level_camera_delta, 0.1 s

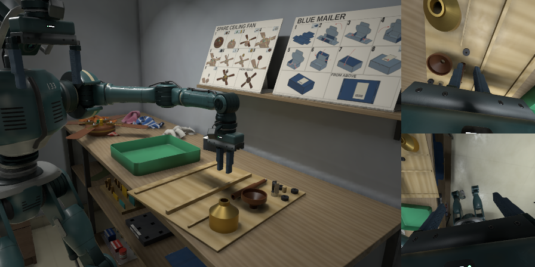R -317 54 616, 0 100 0, -55 0 -84, 110. L 79 347 853, 0 100 0, -71 0 71, 26. Base. Camera 477, 0 26 96, 100 -1 0

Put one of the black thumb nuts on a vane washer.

R499499501500500500500 L499499501500500500500 B508500488
